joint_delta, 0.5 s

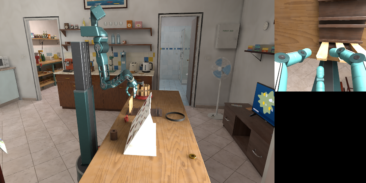R joints 24 -2 126 53 -110 126, 358 -8 154, 1 17 -98, -54 -83 -15, 46, tips 0 -32 152, 27 16 152, -27 16 152. Torso joints 798. Base. Camera 530 -1554 635, -8 96 -28, 100 8 0

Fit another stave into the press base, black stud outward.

R501480462485535452485t500508500i493496500m506496500 B500500500
